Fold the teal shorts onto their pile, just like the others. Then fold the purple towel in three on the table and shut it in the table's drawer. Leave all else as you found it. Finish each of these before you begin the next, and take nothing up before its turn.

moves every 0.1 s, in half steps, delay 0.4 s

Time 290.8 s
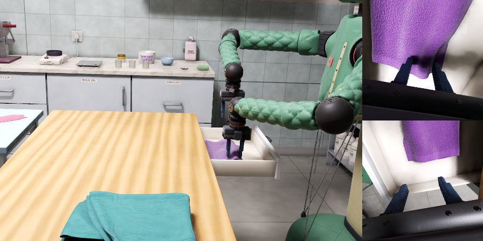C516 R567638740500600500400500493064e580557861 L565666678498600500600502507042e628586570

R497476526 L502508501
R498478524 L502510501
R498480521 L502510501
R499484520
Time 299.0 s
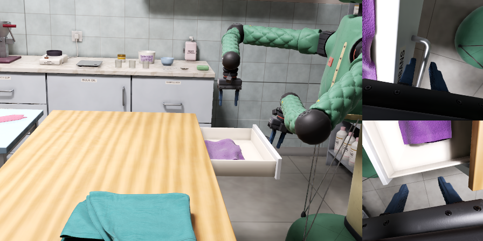C516 R565628753500600500400500493064e588550874 L615664709476597499597524504029e617600586

R501530452499500502491e472518450
R501534452
R502540457500500500492
R501548462
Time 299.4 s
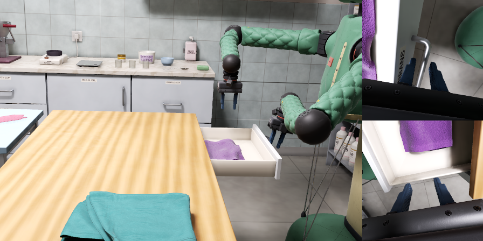C516 R565631745501600500400501493047e583552867 L615664709476597499597524504029e617600586

R501550467500500500493
R502550473
R504552480499500502494e490536471
R502552486e492528475
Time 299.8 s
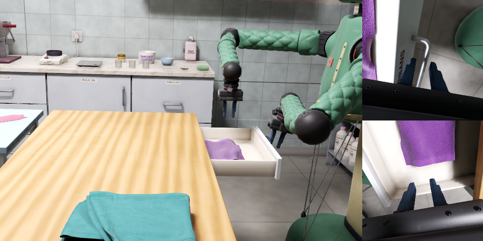C516 R564639734500600500400500493030e577556856 L615664709476597499597524504029e617600586

R502548491500500500496e495534481
R501542496e497530487
R501534498
R503520500
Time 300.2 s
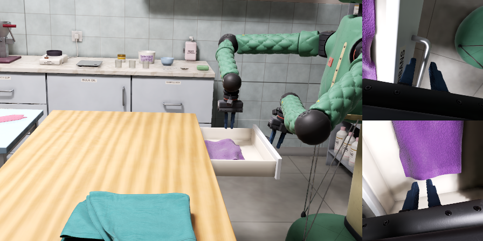C516 R564651728500600500400500493017e574563849 L615664709476597499597524504029e617600586

R504510501
R504504501
R504506501
R506508502
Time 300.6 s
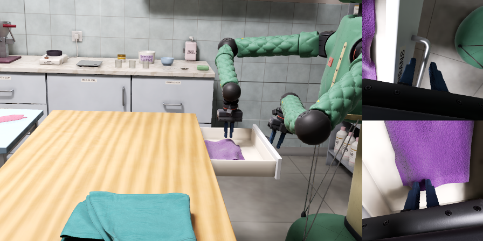C516 R564661726501600500400501493013e574568846 L615664709476597499597524504029e617600586

R506508502
R506508502
R506510502
R507510501
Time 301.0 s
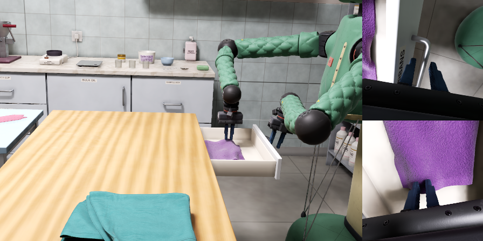C516 R565663726500600500400500493013e574570846 L615664709476597499597524504029e617600586

R506510500
R504510501
R505510504
R505510504
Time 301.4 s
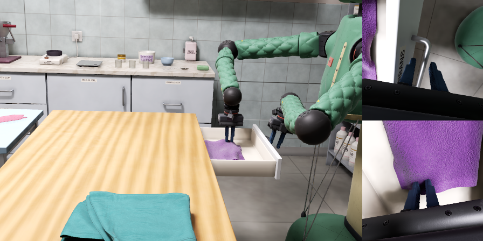C516 R566666726501600500400501493013e574572846 L615664709476597499597524504029e617600586

R506512502
R504510501
R504508501
hold
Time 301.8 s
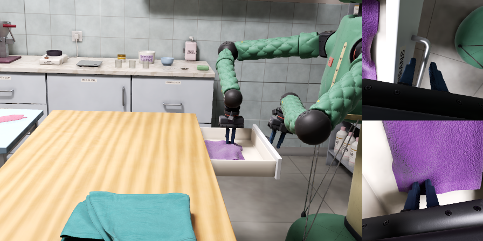C516 R567668726500600500400500493013e574573846 L615664709476597499597524504029e617600586

hold
hold
hold
hold
